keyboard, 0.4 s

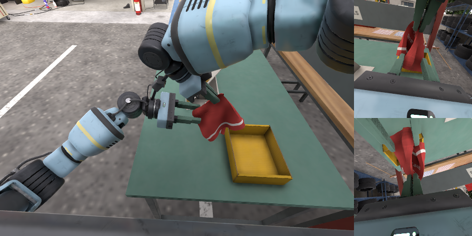R 106 301 345, 70 71 4, 5 -10 99, 4. L 62 374 352, 99 14 -3, -4 11 -99, 44. Base. Camera 1396, 0 75 67, 100 0 0

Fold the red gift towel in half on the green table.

R> x4 L> a38 f27 s11
